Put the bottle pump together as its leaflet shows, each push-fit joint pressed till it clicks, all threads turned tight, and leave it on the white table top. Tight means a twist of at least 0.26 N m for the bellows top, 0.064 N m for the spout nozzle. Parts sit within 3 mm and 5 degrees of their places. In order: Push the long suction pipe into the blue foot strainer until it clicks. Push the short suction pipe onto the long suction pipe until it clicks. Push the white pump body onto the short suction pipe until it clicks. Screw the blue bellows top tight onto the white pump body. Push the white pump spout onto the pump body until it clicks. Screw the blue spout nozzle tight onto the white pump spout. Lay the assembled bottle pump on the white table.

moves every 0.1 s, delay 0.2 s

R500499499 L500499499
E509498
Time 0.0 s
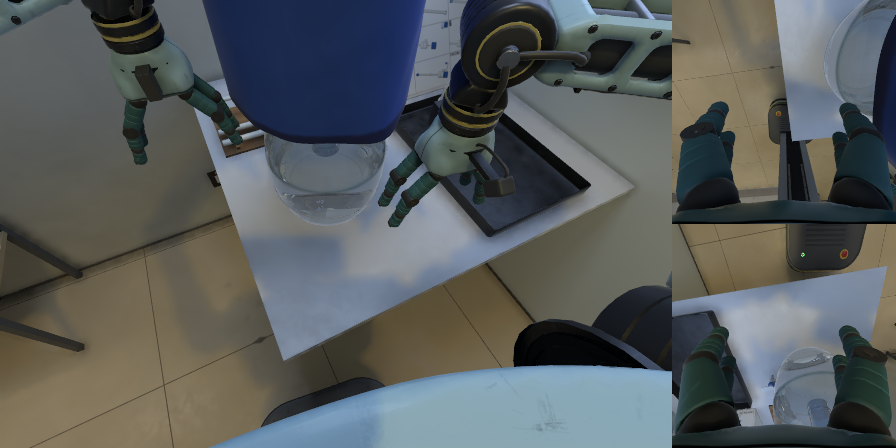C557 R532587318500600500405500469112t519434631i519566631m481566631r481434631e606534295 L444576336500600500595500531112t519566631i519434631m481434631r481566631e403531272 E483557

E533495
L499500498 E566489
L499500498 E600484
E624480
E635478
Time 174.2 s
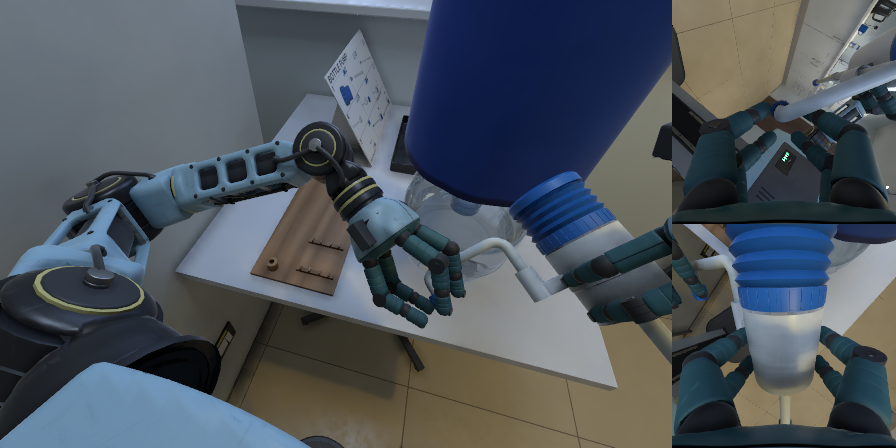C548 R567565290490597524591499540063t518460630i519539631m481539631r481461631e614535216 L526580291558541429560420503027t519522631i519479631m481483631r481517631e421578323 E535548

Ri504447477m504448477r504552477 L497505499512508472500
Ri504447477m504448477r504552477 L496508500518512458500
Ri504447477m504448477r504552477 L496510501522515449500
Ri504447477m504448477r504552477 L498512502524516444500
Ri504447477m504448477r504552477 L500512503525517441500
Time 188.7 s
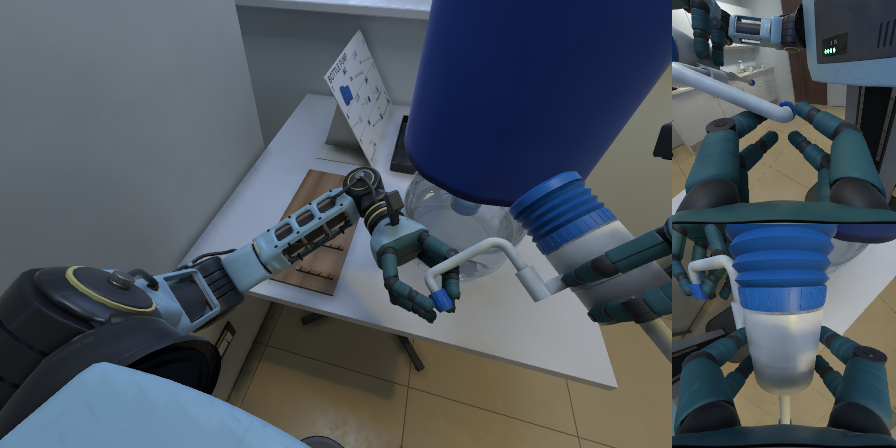C548 R567565290490597524592499540063t518460631i519539631m481539631r481461631e614534216 L530587296535497406408518465018t519519631i519485631m481487631r481512631e447607308 E535548

Ri504447477m504448477r504552477 L499499499499499502500m500505500
Ri504447477m504448477r504552477 Lm500505500
Ri504447477m504448477r504552477 L499500499t500491497i500512495m500511495r500488494
Ri504447477m504448477r504552477 L499500499499500502500t500479491i500530484m500528482r500471480
Ri504447477m504448477r504552477 L497500498496497510500t500469482i500542469m500539465r500459463
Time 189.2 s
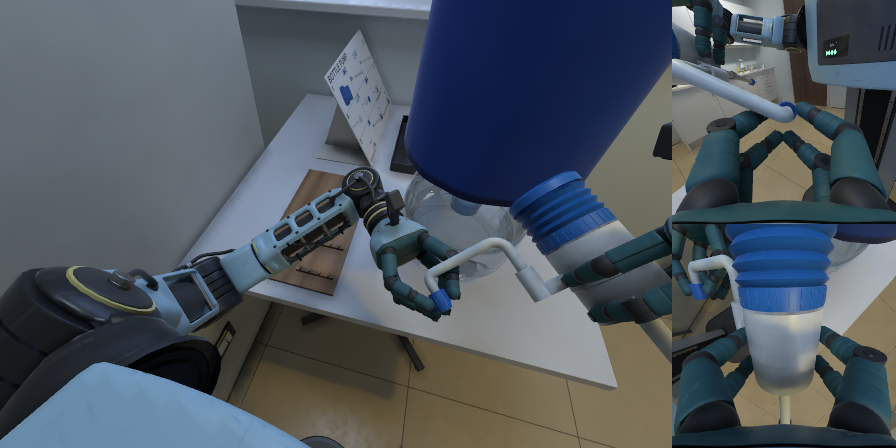C548 R567565290490597524591499540063t518460631i519539631m481539631r481461631e614535216 L530587295536497407408515464019t519519631i519484631m481492632r481506632e446607308 E535548

Ri504447477m504448477r504552477 L495500498490493523500t500469481i500543465m500540462r500458460
Ri504447477m504448477r504552477 L491499496484489538500i500543465m500540463
Ri504447477m504448477r504552477 L489497495478485552500t499471483
Ri504447477m504448477r504552477 L488495494474482561500
Ri504447477m504448477r504552477 L488493493471481565500
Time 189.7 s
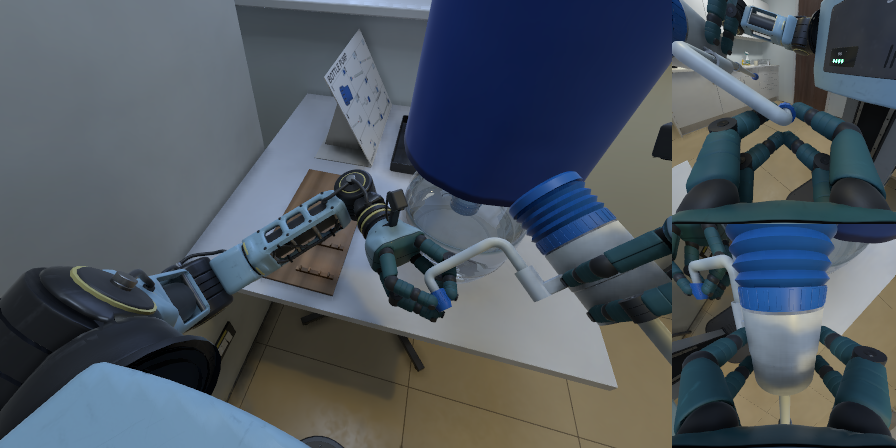C548 R567565290491597524592499540063t518460631i519539631m481539631r481461631e614534216 L529587295542497409409493458012t519515629i519487630m481495630r481504631e441607308 E535548

Ri504447477m504448477r504552477 L490490493470480567500
Ri504447477m504448477r504552477 L492488493470480567500
Ri504447477m504448477r504552477 L495487494470480568500
Ri504447477m504448477r504552477 L497486495470479567500
Ri504447477m504448477r504552477 L500486496472480563500
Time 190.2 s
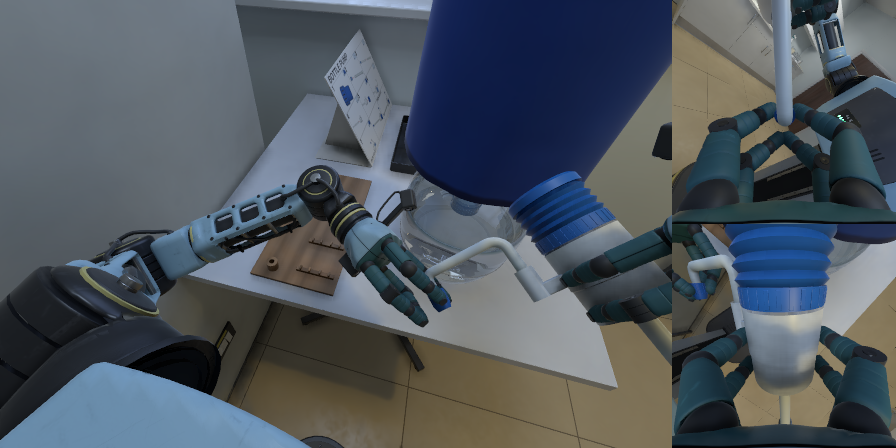C548 R567565290490597524591499540063t518460631i519539631m481539631r481461631e614535216 L526585293561512422464416459011t518515629i519487630m481495630r481504631e421595312 E535548

Rt500536492i504447477m504448477r504552477 L501487497476482556500
Ri504447477m504448477r504552477 L502491498482487541500
Ri504448477m504448477r504552477 L501494499490492524500
Ri504448477m504448477r504552477 Lt501473485
Ri504448477m504448477r504552477 L499498499499499504500
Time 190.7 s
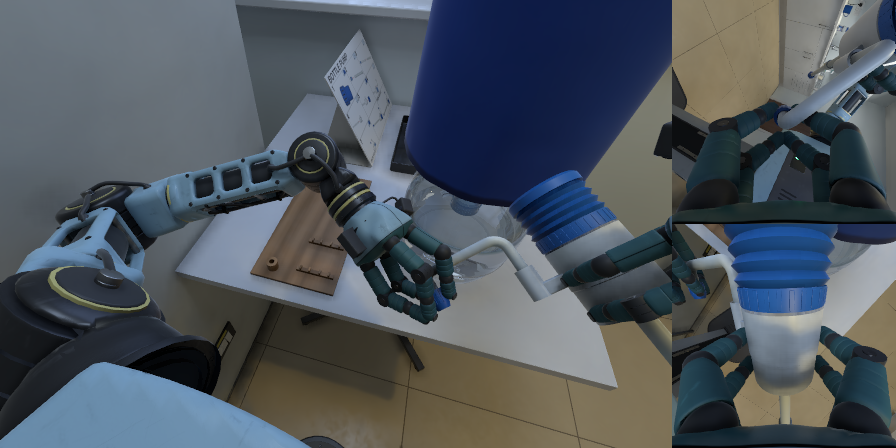C548 R567564290489596524591500541063t518460631i519539631m481539631r481461631e614535216 L526581292560536429547412495010t518514629i519487630m481495630r481504631e419580321 E535548

Ri504447477m504448477r504552477
Ri504447477m504448477r504552477
Ri504447477m504448477r504552477 Li499543464
Ri504448477m504448477r504552477 Lt501480490i499534478m500531477r500467475
Ri504448477m504448477r504552477 L499499499501501498500t500494498i500511496m500510495r500489495
Ri504447477m504448477r504552477 L498500499501501497500t500501500i500499500m500499500r500501500
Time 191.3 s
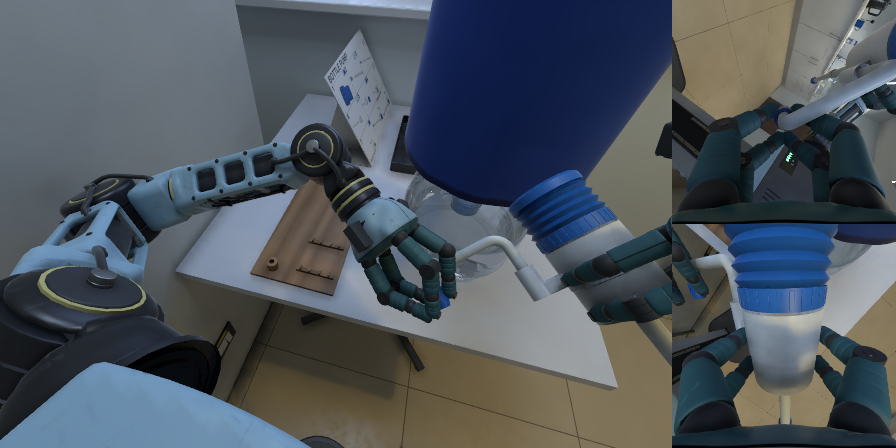C548 R567564290488596524591501541063t518460631i519539631m481539631r481461631e614535216 L526580292559539429555417500010t518514629i519488630m481495630r481504631e420578322 E535548

Ri504447477m504448477r504552477 L498500499501501497500t500503500i500497500m500497500r500503500
Ri504448477m504448477r504552477 Lt500505500i500496500m500494500r500506500
Ri504448477m504448477r504552477 L499499499t500516501i500486499m500481500r500521499
Ri504447477m504448477r504552477 Lt500516501i500485499m500482500r500520500
Ri504447477m504448477r504552477 L500499500t500508501i500489499m500486500
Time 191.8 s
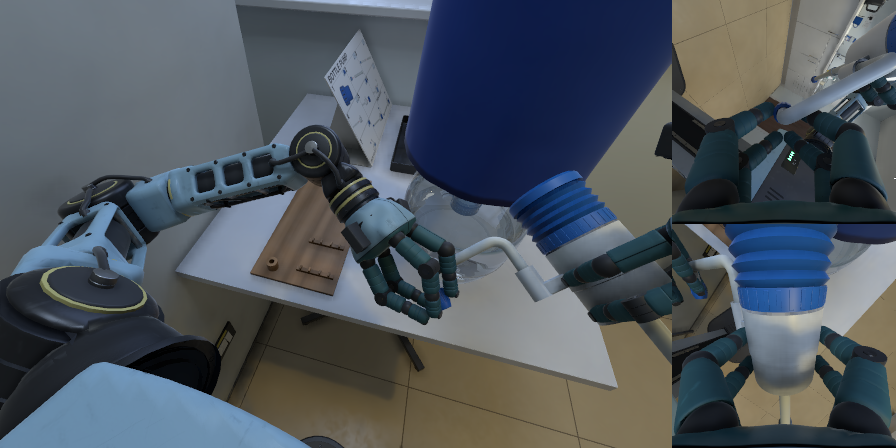C548 R567565290489596524591500541063t518460631i519539631m481539631r481461631e614535216 L526580292559538429553415498021t518519629i519482631m481490631r481509631e420579321 E535548

Ri504447477m504448477r504552477 L499499501t500499501i500497500m500493500
Ri504447477m504448477r504552477 L496497507r500503500
Ri504447477m504448477r504552477 L493495514
Ri504447477m504448477r504552477 L489493524
Ri504447477m504448477r504552477 L486490531
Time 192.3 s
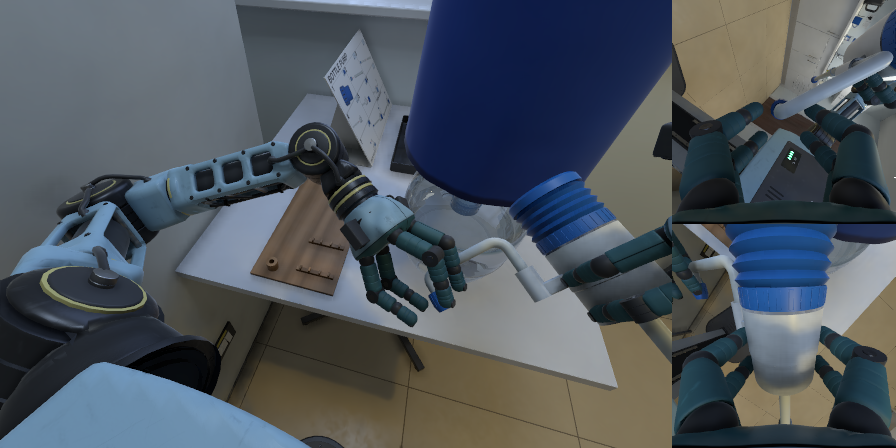C548 R567565290490597524591499540063t518460631i519539631m481539631r481461631e614535216 L525580293559538429553415498041t518528631i519471631m481473631r481527631e419578321 E535548

Ri504447477m504448477r504552477 L486487534m500499500
R503500497500502500500i504447477m504448477r504552477 L491483531
R514502491500506501500i504447477m504448477r504552477 L503475521
R529506482500512502500i504447477m504448477r504552477 L514468511
R546511473500519503500i504447477m504448477r504552477 L518469502
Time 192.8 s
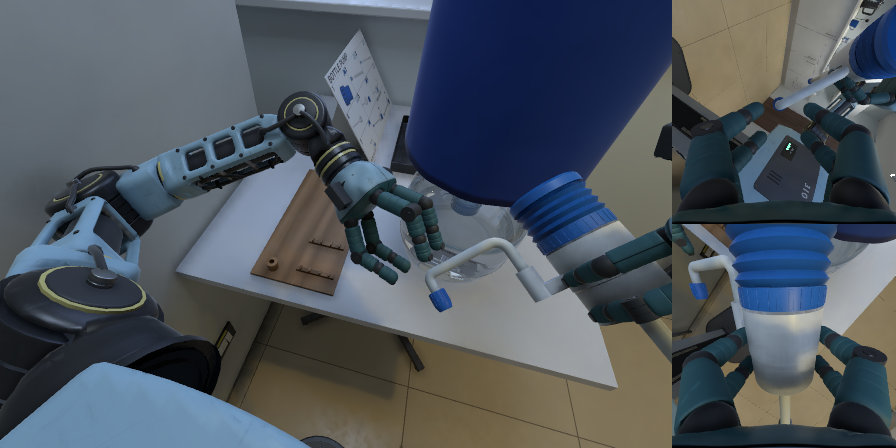C548 R567565289491597524592499539063t518460631i519539631m481539631r481461631e614535216 L521575305559538429553415498040t518528631i519471631m481472631r481528631e418576321 E535548

R557517468500527504500i504447477m504448477r504552477 L517476498
R561527471500537506500i504447477m504448477r504552477 L510486496
R557538480500546508500i504447477m504448477r504552477e502520452
R548549494500554510500i504447477m504448477r504552477e500517469
R538557507501559511500i504447477m504448477r504552477 Le500498501
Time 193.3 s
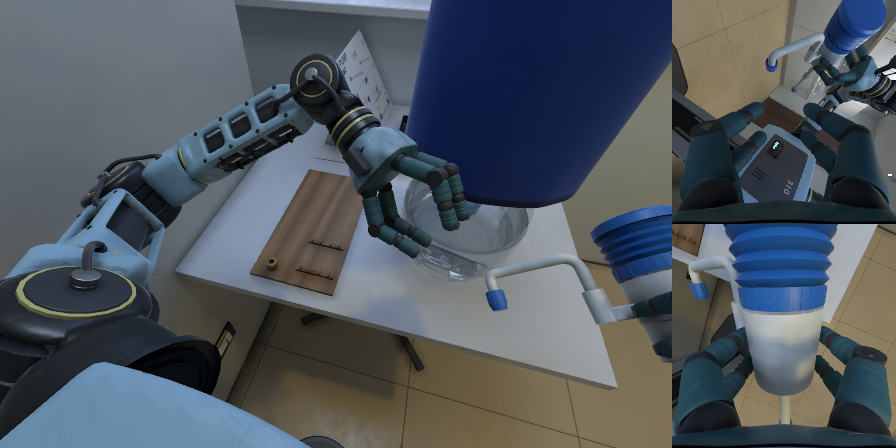C548 R586572280494596527600505507063t518460631i519539631m481539631r481461631e617541200 L526566307559539429553415498040t518528631i519471631m481472631r481528631e426576326 E535548

R525563520503562512500i504447477m504448477r504552477 L499499500
R514566529504563512500i504447477m504448477r504552477
R503566536506561512500i504447477m504448477r504552477
R495565541507558512500i504447477m504448477r504552477
R489563545508554512500i504447477m504448477r504552477
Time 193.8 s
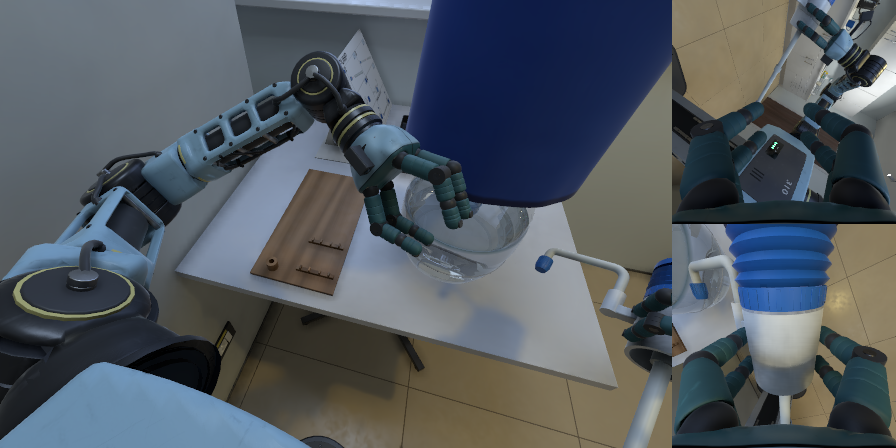C548 R600595286502595531571520433063t518460631i519539631m481539631r481461631e618547194 L526565307559538429553415498040t518528631i519471631m481472631r481528631e426575327 E535548

R484562547509552513500i504447477m504448477r504552477
R482561547510550513500i504447477m504448477r504552477
R482560545510546512500i504447477m504448477r504552477
R485558535508536509500i504447477m504448477r504552477
R488553524506525506500i504447477m504448477r504552477e487526531
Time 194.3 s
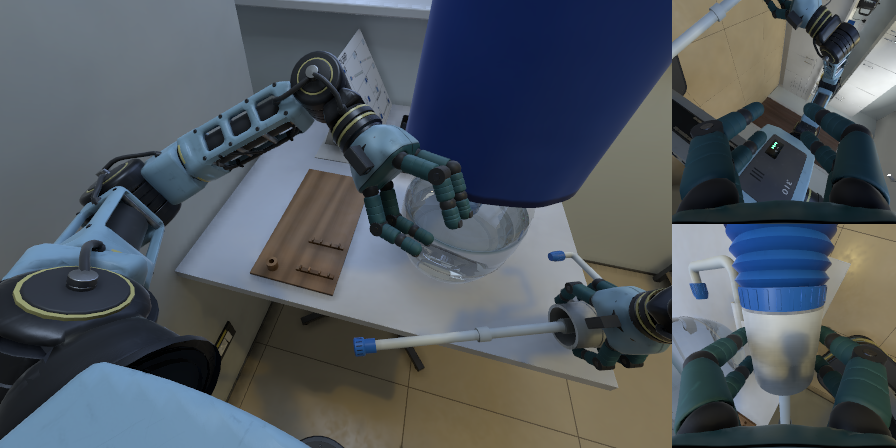C548 R596620304511593535502535406063t518460631i519539631m481539631r481461631e617556211 L526565307559538429553415498040t518528631i519471631m481472631r481528631e426575326 E535548

R492542513504514503500i504447477m504448477r504552477
R496531506i504447477m504448477r504552477
R498521502i504447477m504448477r504552477
R498515500i504447477m504448477r504552477
R498509499i504447477m504448477r504552477 L500500499
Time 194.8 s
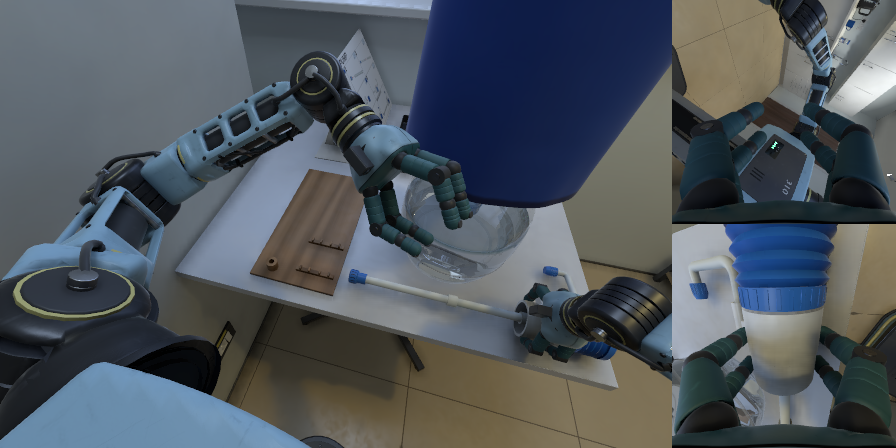C548 R593639312515592536473539412063t518460631i519539631m481539631r481461631e613566223 L526565307559538429553415498040t518528631i519471631m481472631r481528631e426575326 E535548

R499506499i504447477m504448477r504552477
Ri504447477m504448477r504552477
Ri504448477m504448477r504552477
Ri504448477m504448477r504552477
Ri504448477m504448477r504552477
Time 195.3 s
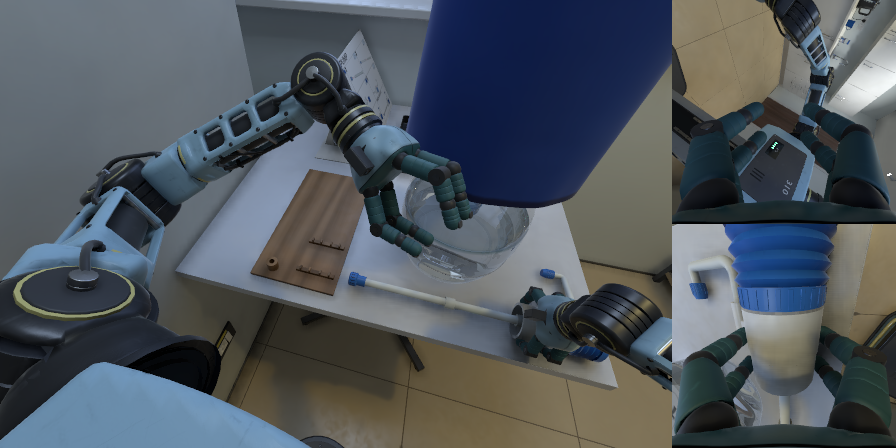C548 R593642312515592537473540412063t518460631i519539631m481538631r481461631e612568224 L526565307559538429553415498040t518528631i519471631m481472631r481528631e427575327 E535548

Ri504448477m504448477r504552477
Rt500534492i502449479m502450479r502550479
R499503499t500517499i502473495m502474495r502527495
R499501499t500499500i500501500m500501500r500499500
Rt500498500i500502500m500502500r500498500
Rt500497500i500504500m500504500r500497500
R500500500t500491500i500510500m500511500r500491500
Rt500491500i500510500m500511500r500490500
Rt500495500i500507500m500507500r500493500
Ri500502500r500498500
R499499499t501501500
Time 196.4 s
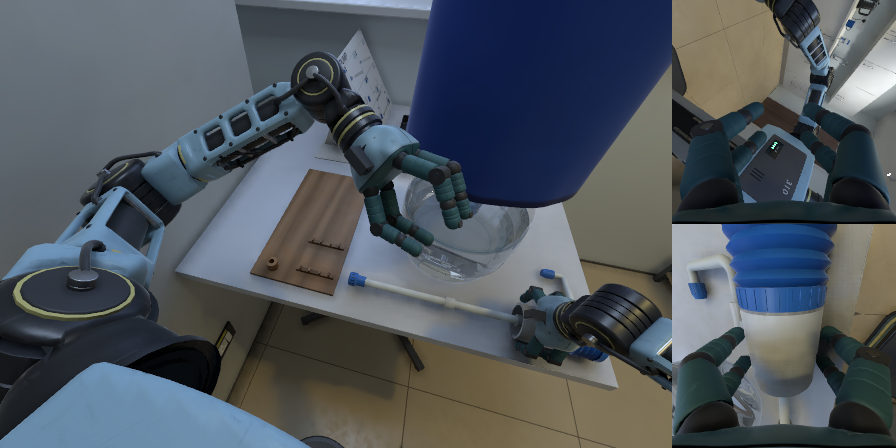C548 R593642312515592537473540412082t518450631i519548631m481548631r481452631e612568224 L526565307559538429553415498040t518528631i519471631m481472631r481528631e426575326 E535548

hold
R499494497
R498488494
R497478490
R495469487
R494460485
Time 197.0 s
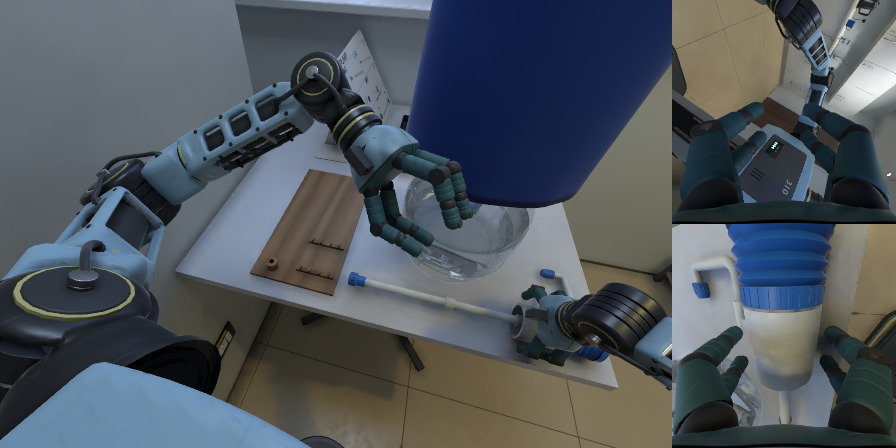C548 R592640311515592537473540412085t519449631i519550631m481550631r481450631e612568223 L526565307559538429553415498040t518528631i519471631m481472631r481528631e426575326 E535548

R493452485
R494446485
R495441486e506475488
R496447488e505475490
R497458491e503480494
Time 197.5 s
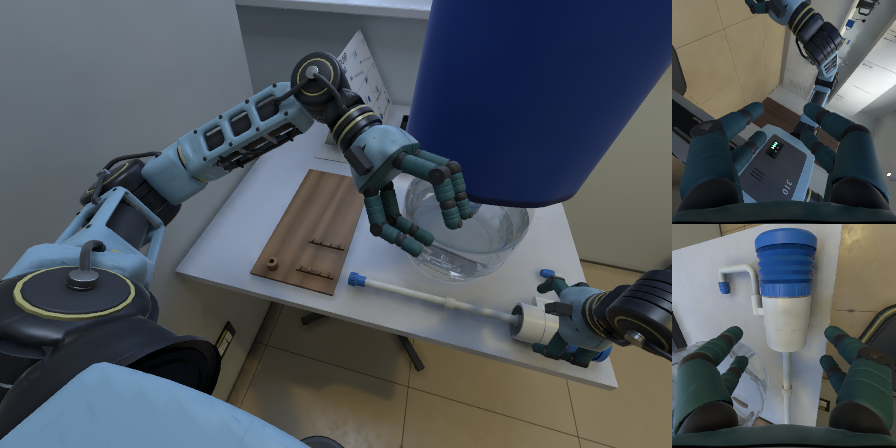C548 R590622306515592537473540412085t519449631i519550631m481550631r481450631e615562218 L526565307559538429553415498040t518528631i519471631m481472631r481528631e426575326 E535548

R498473494
R498485497
hold
hold
hold
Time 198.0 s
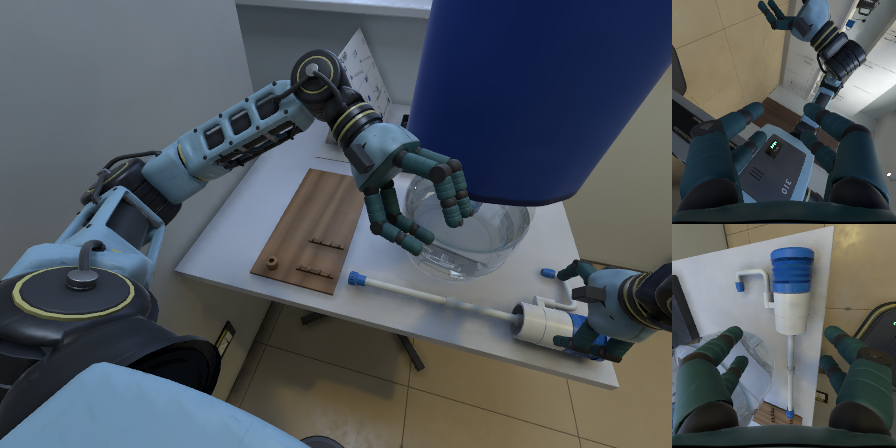C548 R589608303515592537473540412085t519449631i519550631m481550631r481450631e617554215 L526565307559538429553415498040t518528631i519471631m481472631r481528631e427575327 E535548

hold
hold
hold
hold
hold
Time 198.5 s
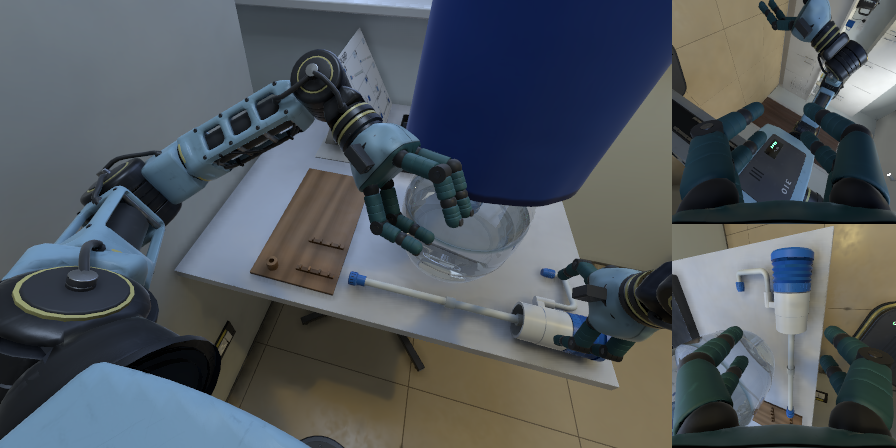C548 R589608303515592537473540412085t519449631i519550631m481550631r481450631e617554215 L526565307559538429553415498040t518528631i519471631m481472631r481528631e427575327 E535548

hold
hold
hold
hold
hold
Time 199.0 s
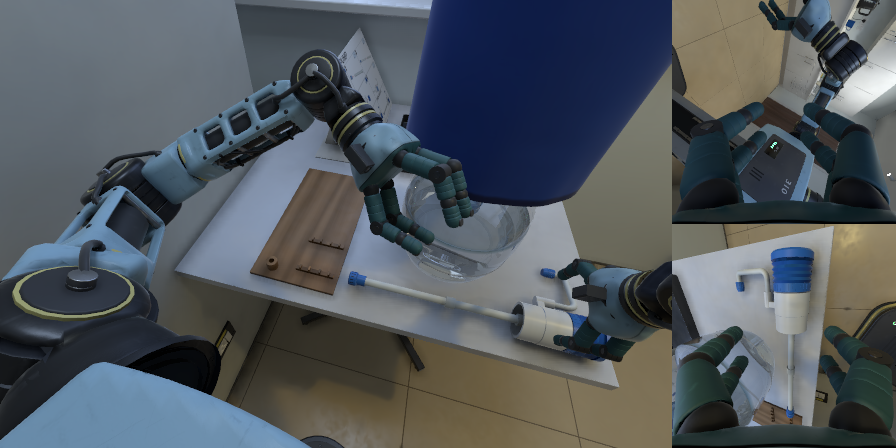C548 R589608303515592537473540412085t519449631i519550631m481550631r481450631e617554215 L526565307559538429553415498040t518528631i519471631m481472631r481528631e427575327 E535548

done
